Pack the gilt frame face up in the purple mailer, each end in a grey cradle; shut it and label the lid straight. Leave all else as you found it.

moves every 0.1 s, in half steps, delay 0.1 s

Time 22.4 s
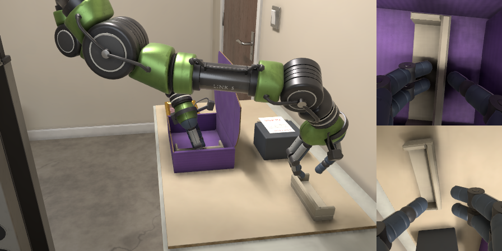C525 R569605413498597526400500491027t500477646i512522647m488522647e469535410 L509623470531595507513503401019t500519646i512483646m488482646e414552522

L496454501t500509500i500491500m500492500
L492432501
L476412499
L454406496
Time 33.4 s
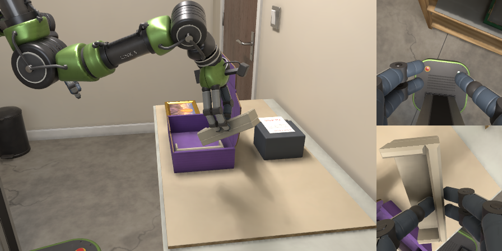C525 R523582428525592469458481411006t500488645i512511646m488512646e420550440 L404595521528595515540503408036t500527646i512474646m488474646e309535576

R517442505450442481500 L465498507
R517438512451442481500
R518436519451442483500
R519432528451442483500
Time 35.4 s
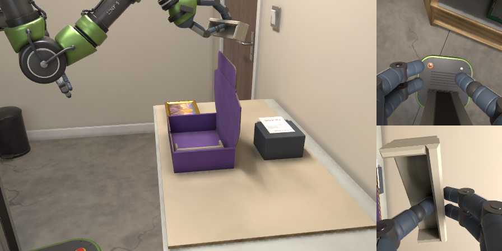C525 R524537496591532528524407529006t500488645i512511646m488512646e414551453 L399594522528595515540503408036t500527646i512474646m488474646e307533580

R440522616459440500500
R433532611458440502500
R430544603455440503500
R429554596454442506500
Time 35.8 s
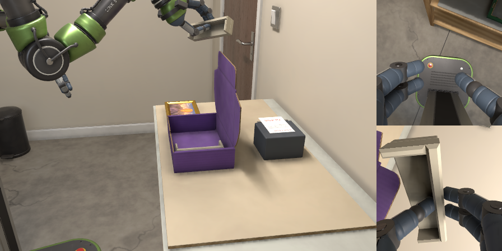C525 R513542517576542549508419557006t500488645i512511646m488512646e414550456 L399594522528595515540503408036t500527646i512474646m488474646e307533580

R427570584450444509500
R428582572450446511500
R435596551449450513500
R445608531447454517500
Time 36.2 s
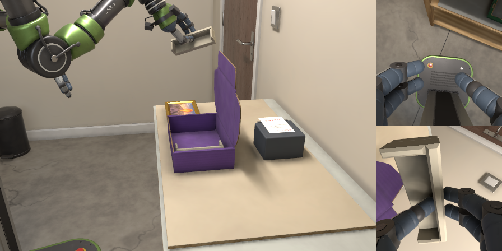C525 R500556530556562555490440579006t500488645i512511646m488512646e413550460 L399594522528595515540503408036t500527646i512474646m488474646e307533580

R460616507445462518500
R475620483444470520500
R493616456448480519500
R508610436451490518500
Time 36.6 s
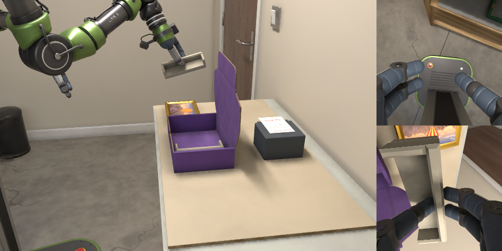C525 R495578529538584540478466592006t500488645i512511646m488512646e414549462 L399594522528595515540503408036t500527646i512474646m488474646e307533580

R524598419455498518500
R533588408459506515500
R539576399464510513500
R541566400469514511500
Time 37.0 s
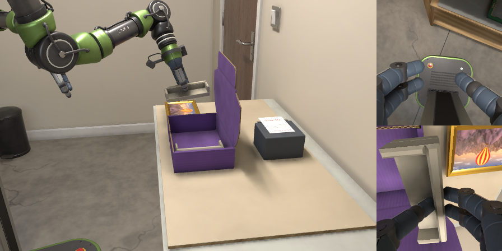C525 R500594514529594517482489598006t500488645i512511646m488512646e418548463 L399594522528595515540503408036t500527646i512474646m488474646e307533580

R533550416476512509500
R525536437482510506500
R514518462
hold
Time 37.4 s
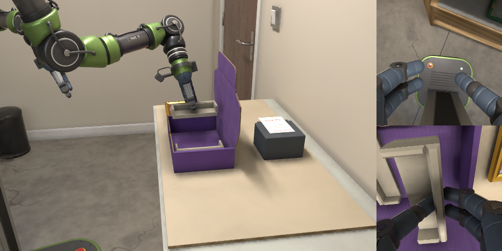C525 R505602501526597504488499599006t500488645i512511646m488512646e421547463 L399594522528595515540503408036t500527646i512474646m488474646e307532580

R500500496497500501500
hold
hold
hold
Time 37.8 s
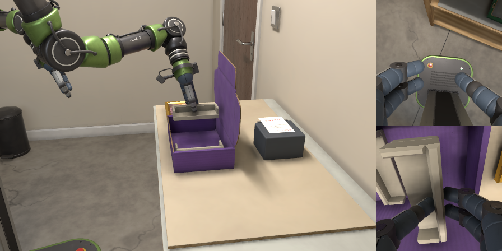C525 R505602501525597502488501599006t500488645i512511646m488512646e422547463 L399594522528595515539503408036t500527646i512474646m488474646e307532580

hold
R499500497 L500500496
R500500496
hold
hold
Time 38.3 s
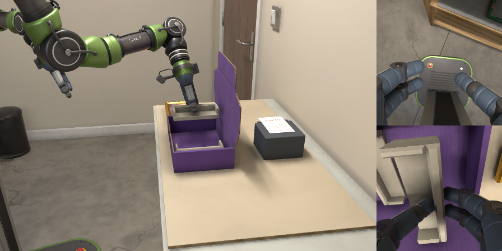C525 R505602501525597502488501599006t500488645i512511646m488512646e422547463 L399595522528595515540503408036t500527646i512474646m488474646e308533580

hold
R499510497501500498500
R497528497
R495556496502500496500t500509497i500489495
R495578496502498496500
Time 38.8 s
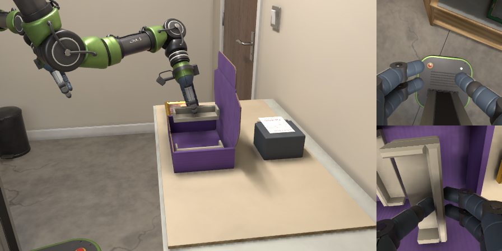C525 R505605501526597503488501599006t500488645i512511646m488511646e421547463 L399595522528595515539503408036t500527646i512474646m488474646e308533580

R495588496
R497582497
R499560497
R499538497t500508497i500493497m500493497
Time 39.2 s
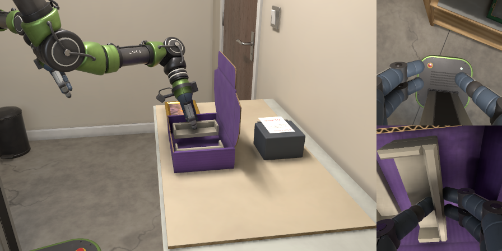C525 R505620500527596503487500599006t500488645i512511646m488511646e422547464 L399595522528595515540503408036t500527646i512474646m488474646e308533580

R498520499t500503499i500498499m500498499
Rt500499500i500501500m500501500
Rt500498500i500502500m500502500 L497500497
Rt500497500i500503500m500503500
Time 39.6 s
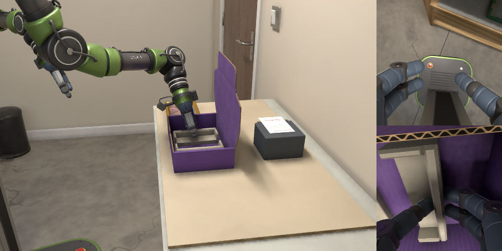C525 R505624500527596503487500599009t500486646i512512646m488512646e422547464 L399595522528595515540503408036t500527646i512474646m488474646e308533580

Rt500496500i500504500m500504500
Ri500503500m500503500
hold
Ri500501500m500501500
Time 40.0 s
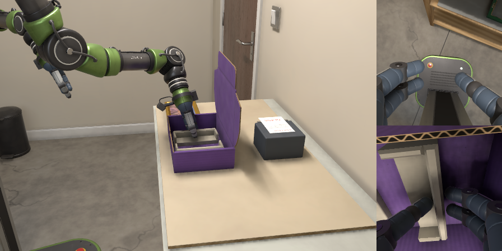C525 R505624500527596503487500599018t500482646i512517646m488517646e422547464 L399595522528595515540503408036t500527646i512474646m488474646e308533581

R499498497t500499500i500501500m500501500
hold
R499496497
hold
R498496499
R498496499
hold
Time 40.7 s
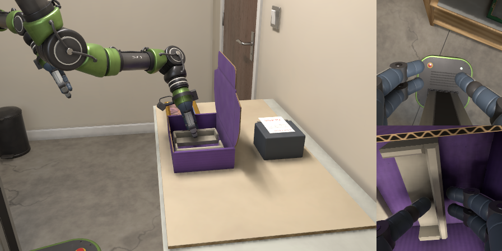C525 R505623500527596503487500599018t500481646i512517646m488517646e422547464 L399595522528595515540503408036t500527646i512474646m488474646e308533581

hold
hold
R499492497
R499480497t500496500i500505501m500505501
R499456497t500487500i500513501m500513501
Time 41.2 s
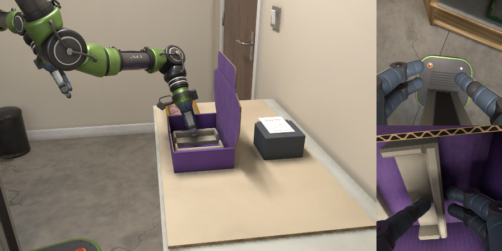C525 R505622500527596503487500599019t500481646i512517646m488517646e422547464 L399595522528595515540503408036t500527646i512474646m488474646e308533581

R497434497500498500500t500480500i500521500m500521500
R498424495499492502500t500476500i500525500m500525500
R499428491497484503500
R500446485496472505500
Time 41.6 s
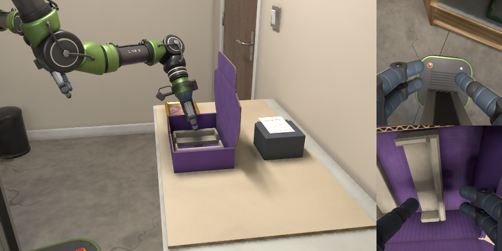C525 R505612500526596504484500599063t500459646i512539647m488539647e420548462 L399595522528595515539503408036t500527646i512474646m488474646e308533581

R500468480496462505500
R500482478493456506500
R500488478493454506500
R500488478492454508500
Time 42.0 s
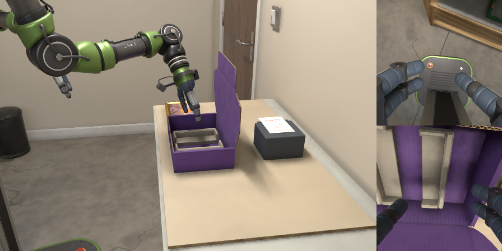C525 R505606497522597506463502593075t500453646i512546647m488546647e416550458 L399595522528595515539503408036t500527646i512474646m488474646e308533580

R500488478493452506500
R500490478493452506500
R499490478493452506500
R500488478493454506500
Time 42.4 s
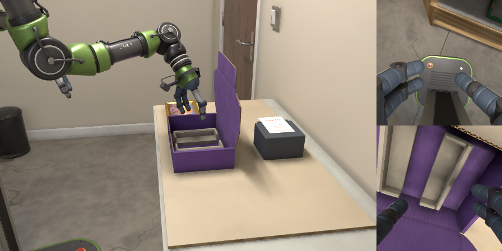C525 R505604494516598508438504578076t500453646i512546647m488546647e414551455 L399595522528595515540503408036t500527646i512474646m488474646e308533580

R499488478493454506500
R500488478493454506500
R499490478493454506500
R499490478491452505500
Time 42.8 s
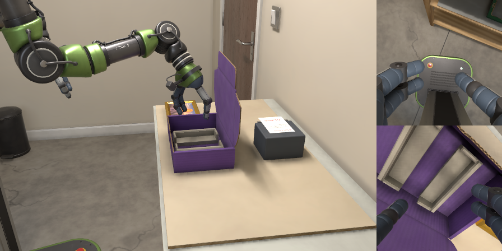C525 R505602490510599507418504557076t500453646i512546647m488546647e411551452 L399595521528595515540503408036t500527646i512474646m488474646e308533580

R499490478491452505500
R498490480491452505500
R500490480494454504500
R504490480494454504500
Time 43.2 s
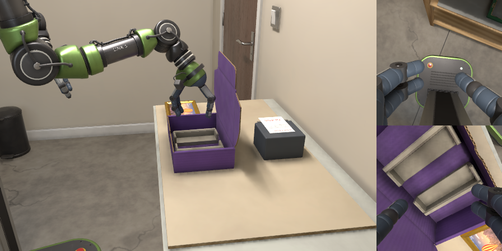C525 R505601487505600504405503532076t500453646i512546647m488546647e409552450 L399595521528595515540503408036t500527646i512474646m488474646e308533580

R510490481493456506500
R515492485494462504500
R515492489494470504500
R509496493497482503500
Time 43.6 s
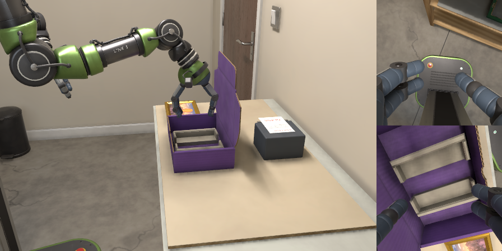C525 R507599484501600501400501507076t500453646i512546647m488546647e411552450 L399595521528595515540503408036t500527646i512474646m488474646e308533580

hold
R499498497
hold
R499498497501500498500
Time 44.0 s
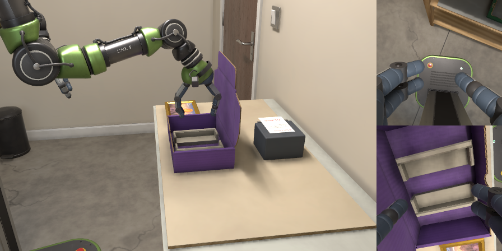C525 R508599483500600500400500501076t500453646i512546647m488546647e411551450 L399595521528595515539503408036t500527646i512474646m488474646e308533580

hold
hold
R498510495
R498526488
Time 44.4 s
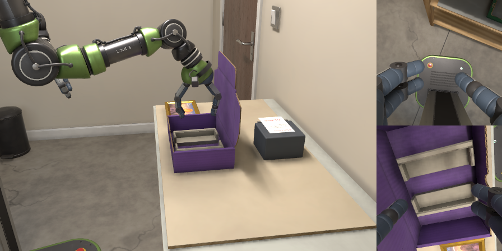C525 R508600483501600500400501501076t500453646i512546647m488546647e411551450 L399595521528595515540503408036t500527646i512474646m488474646e308533580

R500552480
R501574477
R500590480
R501592483
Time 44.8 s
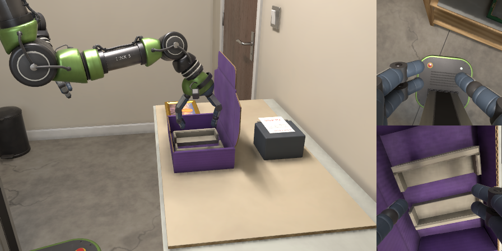C525 R509611480500600500400500501076t500453646i512546647m488546647e411552449 L399595521528595515540503408036t500527646i512474646m488474646e308533580

R500578478
R503558468500500500500
R505534458
R506516450
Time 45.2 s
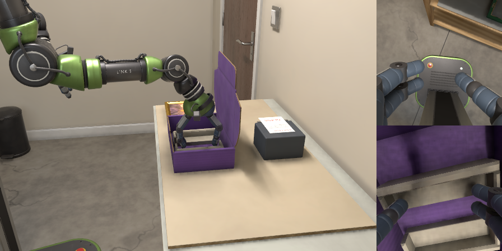C525 R509623475500600500400500501076t500453646i512546647m488546647e411552448 L399595521528595515539503408036t500527646i512474646m488474646e308533580

R507504449
R506500450
R504498460
R503498473
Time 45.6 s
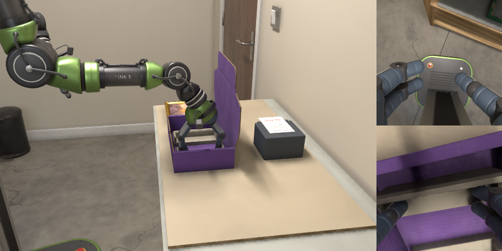C525 R511623467500600500400500501076t500453646i512546647m488546647e411552447 L399595521528595515540503408036t500527646i512474646m488474646e308533580

hold
R499498497500498500500
R497498516500494500500
R492498538500490500500
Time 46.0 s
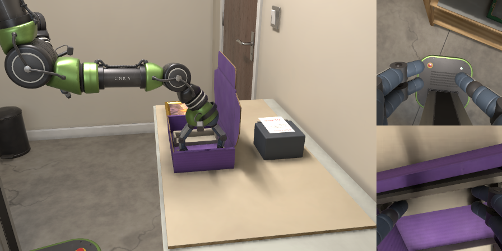C525 R511623466500600500400500500076t500453646i512546647m488546647e411552447 L399595521528595515540503408036t500527646i512474646m488474646e308533580

R488500569500482500500
R485500591500476500500
R483500606500472500500
R482498608502474501500
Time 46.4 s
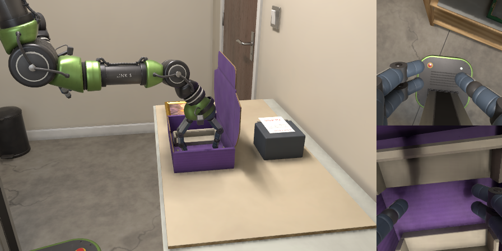C525 R509623480500600499401500487076t500453646i512546647m488546647e412551449 L399595521528595515540503408036t500527646i512474646m488474646e308533580

R485498600502478501500
R488498589503482499500
R489500571
R492498560
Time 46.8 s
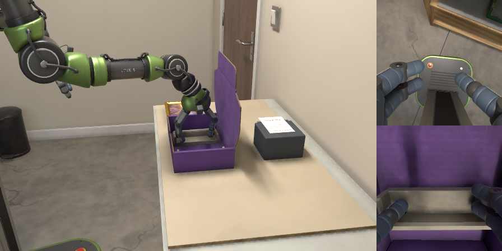C525 R507623496500600500403500476076t500453646i512546647m488546647e415551453 L399595522528595515540503408036t500527646i512474646m488474646e308533580

R494498550
R495498543
R497498533
R498498521
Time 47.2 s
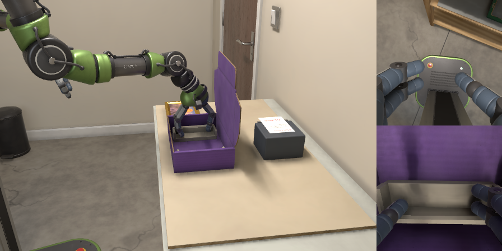C525 R506623505500600500403500476076t500453646i512546647m488546647e417550456 L399595522528595515540503408036t500527646i512474646m488474646e308533580

hold
hold
hold
R498494495
R500484489t500495500i500505500m500505500
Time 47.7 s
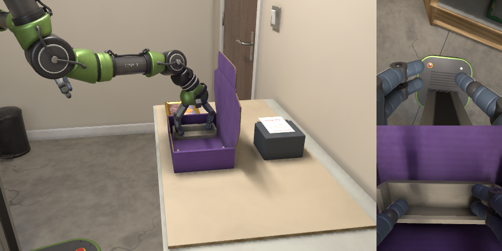C525 R506623506500600500403500475076t500453646i512546647m488546647e417550456 L399595521528595515540503408036t500527646i512474646m488474646e308533581

R500458485t500487500i500513500m500513500
R499432487t500479500i500518500m500520500
R489416500t500477500i500522500m500518501
R481416518m500511500
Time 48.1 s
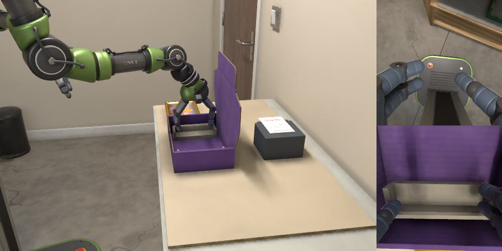C525 R506615504500600501403501476107t500437646i512560647m488562648e415550455 L399595522528595515539503408036t500527646i512474646m488474646e308533581

R472438545499502502500t500492499i500510499m500509499
R469464567497504501500
R472484586499506502500i500501500
R479496595499508502500
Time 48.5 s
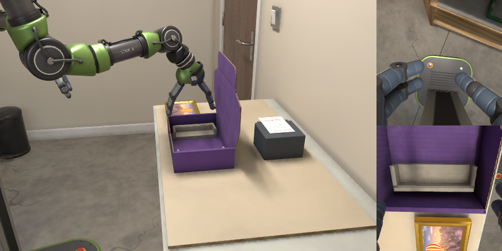C525 R502606512500600500403500477126t500425646i512574647m488573647e416550458 L399595521528595515540503408036t500527646i512474646m488474646e308533580

R482506599499508502500
R484512600500508500500
R484518600501506498500
R483522597503506499500
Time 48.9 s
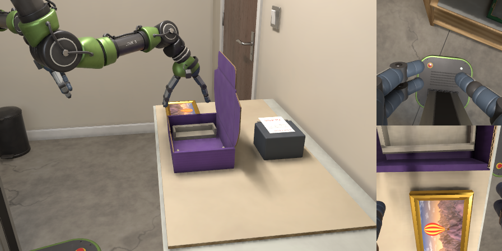C525 R499607530499600499402499482126t500425645i512574647m488574647e421546468 L399595522528595515540503408036t500527646i512474646m488474646e308533580

R483524597503506499500
R482522594502508501500
R483518586501508498500
R485514570
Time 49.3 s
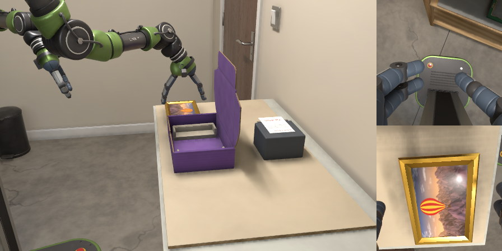C525 R496611547500600500401499486126t500425645i512574647m488574647e425541480 L399595522528595515540503408036t500527646i512474646m488474646e308533581

R490510544
hold
hold
R499498497
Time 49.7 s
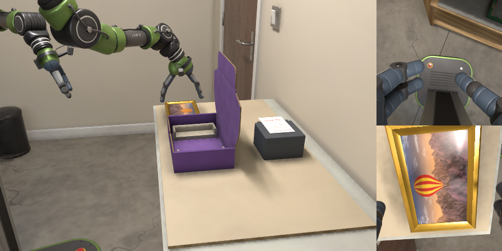C525 R495613555500600500401500487126t500425645i512574647m488574647e427538484 L399595522528595515540503408036t500527646i512474646m488474646e308533581

hold
R499500497
R499510497
R500524496502502501500
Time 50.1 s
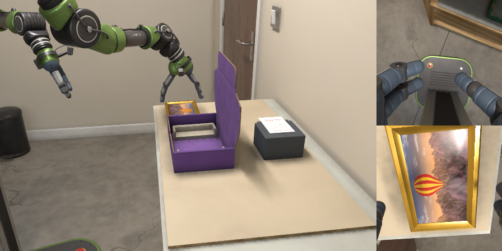C525 R495613554500600500401500487126t500425645i512574647m488574647e427538485 L399595522528595515539503408036t500527646i512474646m488474646e308533581

R501544494
R499560491
R501560494
R501548494500500500500
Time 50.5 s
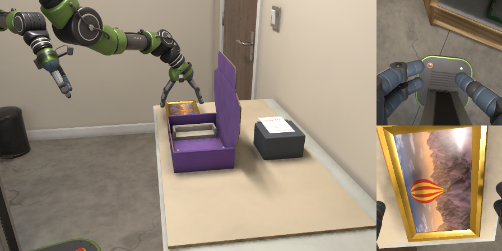C525 R495621554500600500401500488126t500425645i512574647m488574647e429536487 L399595522528595515540503408036t500527646i512474646m488474646e308533581

R500530496
hold
hold
hold
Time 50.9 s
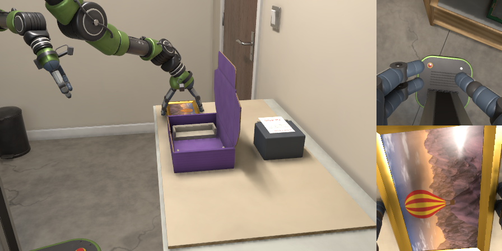C525 R495627554500600500401500488126t500425645i512574647m488574647e430534489 L399595522528595515540503408036t500527646i512474646m488474646e308533581

Rt500504500i500496500m500496500
R499500497t500512500i500488500m500488500
Rt500512500
Rt500504502i500499501m500499501
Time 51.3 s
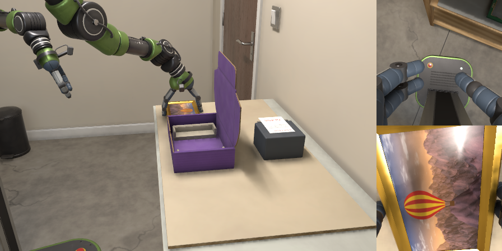C525 R495627553500600500401500488123t500429644i512569646m488569646e431534489 L399595522528595515539503408036t500527646i512474646m488474646e308533581

Rt500513506i500493504m500492504
Rt500522507i500484506m500484506
R497498497t500524505i500480505m500480505
Rt500524504i500479504m500479504
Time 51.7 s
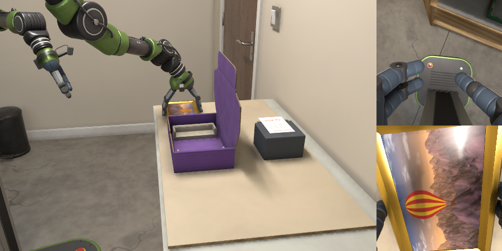C525 R495627554500600500401500488123t500431646i512570647m488570647e430534489 L399595522528595515539503408036t500527646i512474646m488474646e308533581

hold
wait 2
R499488497
R500474496
R501450492
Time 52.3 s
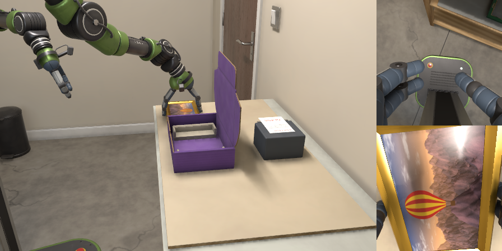C525 R495626553500600500401500488122t500431646i512570647m488570647e430535488 L399595522528595515540503408036t500527646i512474646m488474646e308533581

R500428478498500499500
R502410455
R503408427496500500500
R507424401
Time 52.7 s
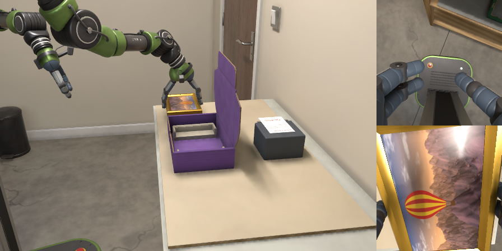C525 R495614549500600499401500488122t500431646i512570647m488570647e425541479 L399595522528595515539503408036t500527646i512474646m488474646e308533581

R512442381497498501500
R513466368499498502500
R513482362
R512494359501500503500
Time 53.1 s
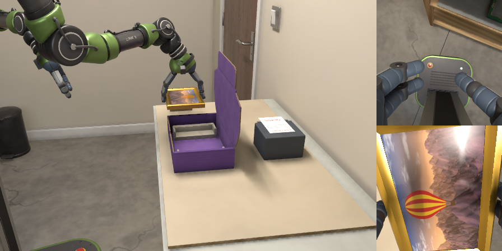C525 R497605529500600498401499487122t500431646i512570647m488570647e418548464 L399595522528595515539503408036t500527646i512474646m488474646e308533581

R513500358502500501500
R513502358
R516502361503500499500
R526500374503502499500
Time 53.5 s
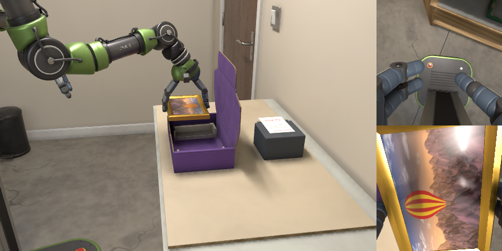C525 R500605504499600500401499487122t500431646i512570647m488570647e411551453 L399595521528595515539503408036t500527646i512474646m488474646e308533581

R532498390
R528498423
R520498454
R511498479
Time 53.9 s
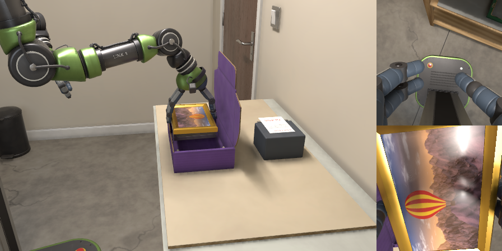C525 R505605487499600501401499488122t500431646i512570647m488570647e409552449 L399595521528595515540503408036t500527646i512474646m488474646e308533580

hold
R499496497
hold
hold
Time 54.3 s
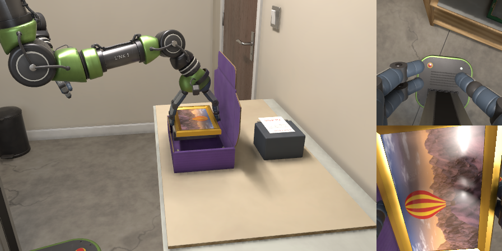C525 R506605485499600501401499488122t500431646i512570647m488570647e409552449 L399595521528595515540503408036t500527646i512474646m488474646e308533581

R503508499499500502500
R507520499498500506500
R512540498498500510500
R513554499499500513500
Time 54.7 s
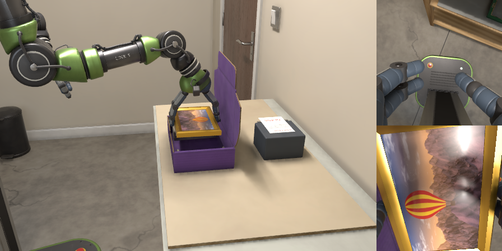C525 R507608485497600500401497488122t500431646i512570647m488570647e412551450 L399595521528595515540503408036t500527646i512474646m488474646e308533580

R509558499500500511500
R504550500499500508500
R502534501
R500522500
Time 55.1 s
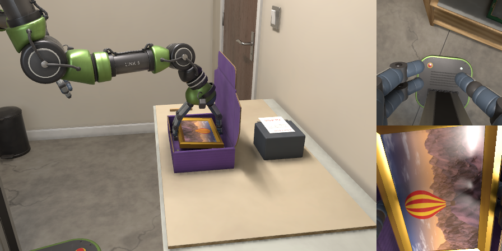C525 R509617485491600499401491488122t500431646i512570647m488570647e417550452 L399595521528595515540503408036t500527646i512474646m488474646e308533581

R502512501
R503508499
R503508499501500498500
R501510498502500496500
